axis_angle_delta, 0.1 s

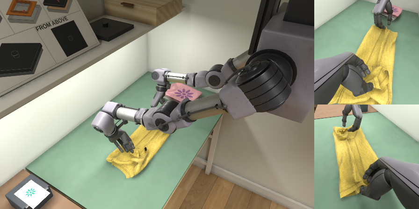R 509 -144 45, -56 0 -83, 59 70 -40, 22, tips 15 29 125, 22 65 125, 5 65 125, -12 65 121, -32 66 110. L 511 159 54, -64 1 -77, -55 69 46, 23, tips 15 -28 124, 22 -66 125, 5 -66 125, -13 -66 121, -32 -67 110. Base. Camera -2 786 938, 41 -68 -61, -85 -52 1

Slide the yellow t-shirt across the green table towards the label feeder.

right position: 0.2 0.0 0.1; rotation: -0.15 -0.99 0.00 0.9; gripper: 2.2; thumb: 0.0 -0.1 0.0; index: 0.0 0.1 0.1; middle: 0.0 0.1 0.1; ring: 0.0 0.1 0.0; little: 0.0 0.1 0.0
left position: 0.2 0.0 0.1; rotation: -0.42 -0.91 0.00 0.8; gripper: 2.5; thumb: 0.0 0.2 0.0; index: 0.0 -0.2 0.0; middle: 0.0 -0.2 0.0; ring: 0.0 -0.2 0.0; little: 0.0 -0.2 0.0
base: 0.0 0.0 0.0
